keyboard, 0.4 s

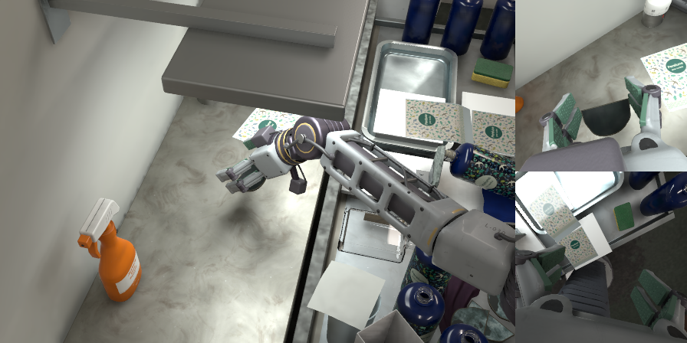R 633 736 1057, 0 100 0, 86 0 51, 112. L -42 845 730, -60 72 36, 53 1 85, 86. Camera 1032, -1 76 65, 100 1 0

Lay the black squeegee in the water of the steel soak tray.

L> d83 r6 w38 k1 e4 l1 x10
